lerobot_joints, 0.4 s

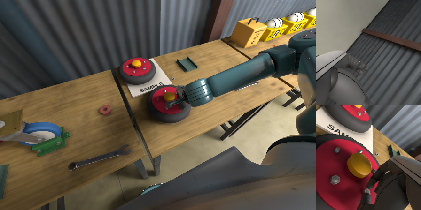R joints 92 60 -117 134 29 -81 111, 413 -271 56, 0 -1 -100, 92 -38 0, 4, tips 18 33 106, 18 61 108, 7 43 73. L joints 32 99 21 133 34 -80 145, 434 438 631, 100 -9 2, -8 -96 -26, 96, tips 15 12 123, 21 -106 124, 4 -106 125. Torso joints 308. Base. Head -25 54. Camera 134 -31 534, 53 -25 -81, -42 -91 0
{"right_j1.pos": 91.8, "right_j2.pos": 60.3, "right_j3.pos": -116.8, "right_j4.pos": 133.7, "right_j5.pos": 28.7, "right_j6.pos": -80.8, "right_j7.pos": 110.6, "right_grip.pos": 4, "right_thumb_x.pos": 17.7, "right_thumb_y.pos": 33.2, "right_thumb_z.pos": 106.2, "right_index_x.pos": 18.3, "right_index_y.pos": 61.4, "right_index_z.pos": 108.0, "right_middle_x.pos": 6.6, "right_middle_y.pos": 43.1, "right_middle_z.pos": 73.4, "left_j1.pos": 31.9, "left_j2.pos": 98.7, "left_j3.pos": 21.1, "left_j4.pos": 132.9, "left_j5.pos": 34.1, "left_j6.pos": -79.7, "left_j7.pos": 144.6, "left_grip.pos": 100, "left_thumb_x.pos": 15.1, "left_thumb_y.pos": 11.9, "left_thumb_z.pos": 123.1, "left_index_x.pos": 21.2, "left_index_y.pos": -105.6, "left_index_z.pos": 124.3, "left_middle_x.pos": 4.1, "left_middle_y.pos": -106.2, "left_middle_z.pos": 125.3, "t1.pos": 308.2, "forward.pos": 0.0, "left.pos": 0.0, "turn_left.pos": 0.0, "pan.pos": -25.1, "tilt.pos": 53.9}

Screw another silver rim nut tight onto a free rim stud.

{"right_j1.pos": 89.3, "right_j2.pos": 54.7, "right_j3.pos": -112.8, "right_j4.pos": 131.2, "right_j5.pos": 35.6, "right_j6.pos": -92.2, "right_j7.pos": 125.1, "right_grip.pos": 0, "right_thumb_x.pos": 17.9, "right_thumb_y.pos": 36.7, "right_thumb_z.pos": 104.0, "right_index_x.pos": 18.7, "right_index_y.pos": 56.3, "right_index_z.pos": 106.1, "right_middle_x.pos": 6.6, "right_middle_y.pos": 43.0, "right_middle_z.pos": 72.6, "left_j1.pos": 31.8, "left_j2.pos": 98.7, "left_j3.pos": 21.0, "left_j4.pos": 132.9, "left_j5.pos": 34.1, "left_j6.pos": -79.8, "left_j7.pos": 144.6, "left_grip.pos": 100, "left_thumb_x.pos": 15.1, "left_thumb_y.pos": 11.9, "left_thumb_z.pos": 123.1, "left_index_x.pos": 21.2, "left_index_y.pos": -105.6, "left_index_z.pos": 124.3, "left_middle_x.pos": 4.1, "left_middle_y.pos": -106.1, "left_middle_z.pos": 125.3, "t1.pos": 308.7, "forward.pos": 0.0, "left.pos": 0.0, "turn_left.pos": 0.0, "pan.pos": -25.1, "tilt.pos": 53.9}
